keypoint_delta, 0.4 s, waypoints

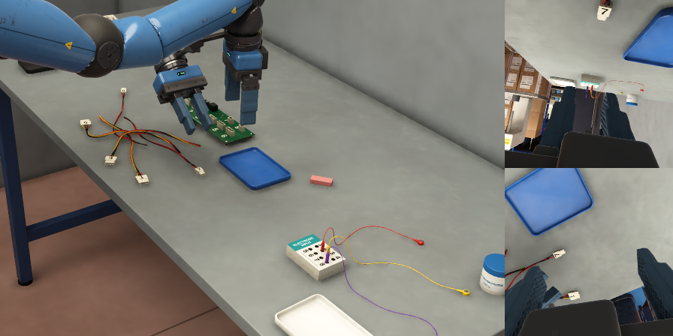R 5 672 1361, 0 100 0, 29 0 -96, 94. L -77 748 1421, 44 60 -67, 84 0 54, 28. Camera 859, 2 51 86, 100 -4 0

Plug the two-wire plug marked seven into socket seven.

R501574500 L500576500501501500501501501
